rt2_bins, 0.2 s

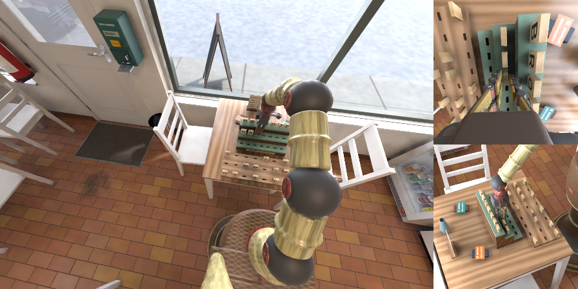R 697 40 889, -1 0 -100, 100 0 -1, 19. Base. Camera 47 204 1757, 50 9 -86, 18 -98 0

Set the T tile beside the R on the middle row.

0 128 129 133 128 128 128 218 128 128 128
